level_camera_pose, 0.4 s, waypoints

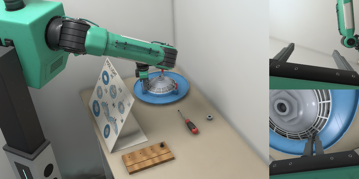R -61 1154 1645, 1 100 -1, 2 -1 -100, 8. L -297 796 1609, 95 -27 14, 27 96 2, 110. Base. Camera 1202, -6 58 81, 99 10 0
R485789661501600499502499400008 L426699652595473514527596502110 B500500500

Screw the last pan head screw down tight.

R484789662501600499571499430013 L426699652596473513527596502110
